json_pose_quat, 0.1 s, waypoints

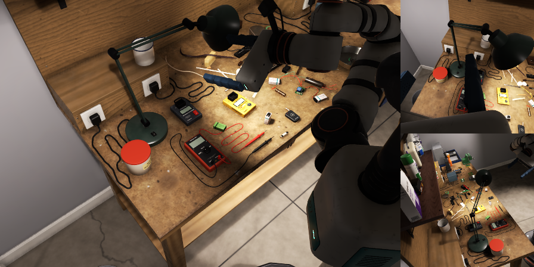R 311 -324 554, 80 -52 -30, -41 -84 36, 96. Camera 313 305 1011, 7 -62 -78, -100 -10 -2
{"arm": {"position": [0.311, -0.324, 0.554], "rotation": [0.273, 0.804, -0.077, 0.523], "gripper": 0.096}}

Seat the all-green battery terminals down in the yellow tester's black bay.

{"arm": {"position": [0.354, -0.321, 0.530], "rotation": [0.250, 0.817, -0.042, 0.518]}}
